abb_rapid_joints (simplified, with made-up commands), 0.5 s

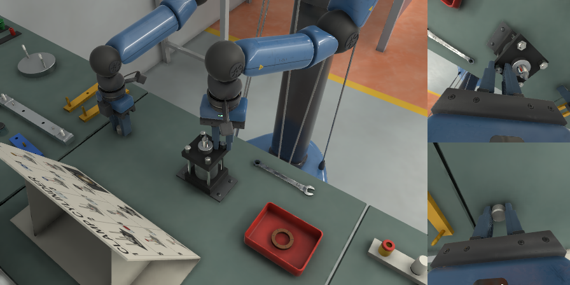R joints 6 20 64 0 -82 -6, 554 -261 865, 3 0 -100, 0 100 0, 27. L joints -19 17 88 0 -105 -133, 516 68 982, 1 0 -100, 47 -88 1, 19. Torso joints 827. Base. Camera 977 389 1599, -54 -41 -74, -59 80 -1
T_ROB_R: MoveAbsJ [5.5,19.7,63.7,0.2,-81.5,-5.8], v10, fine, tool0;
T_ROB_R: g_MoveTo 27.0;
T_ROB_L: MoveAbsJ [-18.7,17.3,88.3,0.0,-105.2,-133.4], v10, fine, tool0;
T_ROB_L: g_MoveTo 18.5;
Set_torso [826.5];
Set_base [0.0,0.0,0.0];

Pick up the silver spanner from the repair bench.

T_ROB_R: g_MoveTo 0.4;
T_ROB_L: MoveAbsJ [-17.5,16.5,94.8,0.2,-111.2,-116.2], v80, fine, tool0;
T_ROB_L: g_MoveTo 50.5;
Set_base [0.1,0.0,0.0];
